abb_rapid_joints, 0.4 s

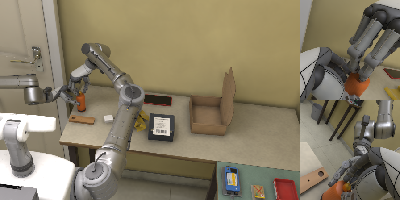R joints 92 30 -65 60 125 -84 -65, 699 7 123, 1 1 -100, -42 91 1, 20, tips 16 32 134, 26 68 135, 7 69 135, -11 43 71. L joints 86 56 -92 93 -127 7 -64, 697 16 70, 3 -87 -50, -100 -3 -1, 34, tips 15 -26 134, 26 -76 135, 6 -75 135, -11 -47 60. Torso joints 552. Base. Camera -602 -423 1241, 76 5 -65, 12 -99 6
T_ROB_R: MoveAbsJ [92.4,29.9,-65.4,59.6,124.7,-83.8,-65.4], vmax, fine, tool0;
T_ROB_R: g_MoveTo 20.3;
T_ROB_R: Set_thumb [15.5,32.1,134.0];
T_ROB_R: Set_index [25.9,68.2,135.3];
T_ROB_R: Set_middle [6.8,69.1,135.4];
T_ROB_R: Set_ring [-11.0,43.3,71.4];
T_ROB_L: MoveAbsJ [86.0,56.1,-91.9,93.2,-127.3,6.9,-63.7], vmax, fine, tool0;
T_ROB_L: g_MoveTo 33.5;
T_ROB_L: Set_thumb [14.5,-25.9,133.8];
T_ROB_L: Set_index [26.4,-76.0,135.4];
T_ROB_L: Set_middle [6.5,-75.4,134.7];
T_ROB_L: Set_ring [-11.0,-47.0,60.3];
Set_torso [551.7];
Set_base [0.0,0.0,0.0];

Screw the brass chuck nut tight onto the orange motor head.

T_ROB_R: MoveAbsJ [95.7,20.1,-64.3,40.5,125.1,-100.7,-87.2], vmax, fine, tool0;
T_ROB_R: g_MoveTo 20.2;
T_ROB_R: Set_thumb [15.0,31.4,134.5];
T_ROB_R: Set_index [25.5,68.8,135.9];
T_ROB_R: Set_middle [6.8,69.8,135.4];
T_ROB_R: Set_ring [-11.0,43.3,71.5];
T_ROB_L: MoveAbsJ [85.5,55.5,-92.1,92.8,-127.5,7.2,-63.8], vmax, fine, tool0;
T_ROB_L: g_MoveTo 18.5;
T_ROB_L: Set_thumb [19.6,-68.1,116.8];
T_ROB_L: Set_index [22.8,-52.7,128.3];
T_ROB_L: Set_middle [5.6,-54.5,126.7];
T_ROB_L: Set_ring [-11.0,-47.1,60.3];
Set_base [0.0,-0.1,0.0];
